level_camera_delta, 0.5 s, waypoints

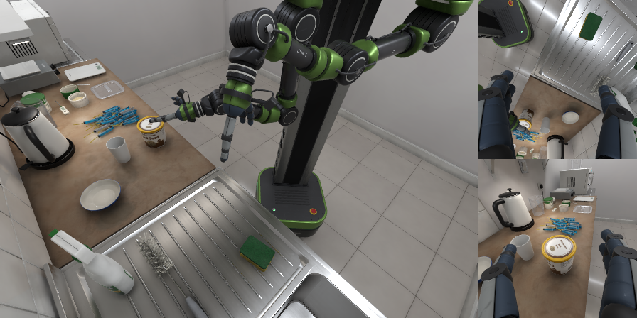R -279 549 754, -88 27 40, 41 -1 91, 126, tips 0 -75 146, 12 74 147, -12 74 147. L 6 386 428, 0 100 0, -38 0 -93, 126, tips 0 75 145, 12 -74 147, -12 -74 147. Camera 765, 2 74 67, 100 -3 0

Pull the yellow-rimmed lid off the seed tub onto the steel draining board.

R500622500t500500500i500500500m500500500 L500622500
